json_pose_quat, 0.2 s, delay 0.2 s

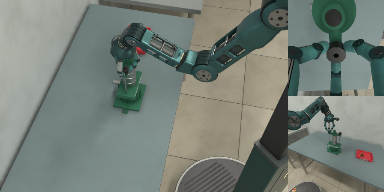R 481 271 256, 0 0 -100, -99 -16 0, 29, tips 0 -22 153, 20 11 153, -20 12 153. Base. Camera -369 773 1363, 50 -35 -79, -57 -82 0
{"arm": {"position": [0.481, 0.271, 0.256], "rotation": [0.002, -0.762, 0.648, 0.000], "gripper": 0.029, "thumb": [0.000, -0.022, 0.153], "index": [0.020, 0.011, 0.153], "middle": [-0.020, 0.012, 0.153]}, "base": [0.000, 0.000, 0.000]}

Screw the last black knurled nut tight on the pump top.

{"arm": {"position": [0.481, 0.271, 0.254], "rotation": [-0.002, -0.413, 0.911, 0.003], "gripper": 0.010, "thumb": [0.000, 0.010, 0.133], "index": [-0.017, -0.010, 0.123], "middle": [0.018, -0.011, 0.122]}}
